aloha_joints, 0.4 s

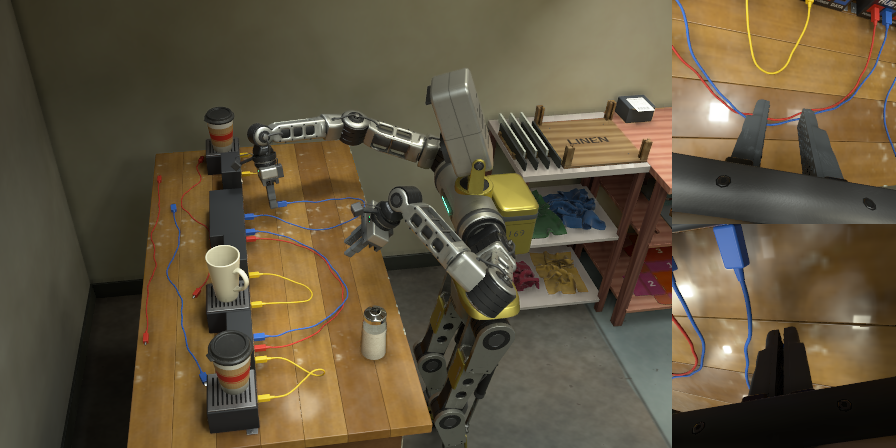R joints 106 22 -103 41 -56 97 14, 579 -178 1148, -10 32 -94, 10 -94 -33, 3. L joints 141 62 -102 122 -76 76 57, 409 193 1271, 57 -23 -79, -14 -97 18, 27. Torso joints 476. Base. Camera 633 1548 2411, -11 -78 -61, -99 14 0
[2.460, 1.086, -1.780, 2.133, -1.331, 1.334, 1.002, 0.25, 1.853, 0.382, -1.794, 0.712, -0.971, 1.686, 0.238, 0.03, 0.476, 0.000, 0.000, 0.000]

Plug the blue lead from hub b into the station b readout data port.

[2.287, 0.812, -1.811, 2.009, -1.475, 1.034, 1.259, 0.27, 1.740, 0.475, -1.597, 0.942, -0.733, 1.355, 0.460, 0.00, 0.476, 0.000, 0.000, 0.000]
